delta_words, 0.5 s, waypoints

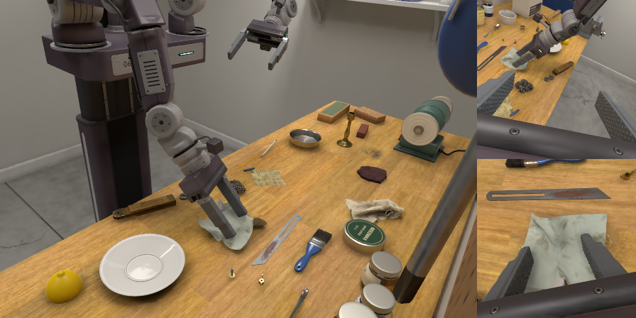R 23 477 573, 58 79 -20, -32 0 -95, 66. L 48 215 951, -39 44 -81, -91 -8 40, 110. Camera 1395, 3 49 87, 100 -6 0

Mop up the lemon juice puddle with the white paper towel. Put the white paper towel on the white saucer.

R left 3 down 1 near 15 tipaway 0 open 1 L right 0
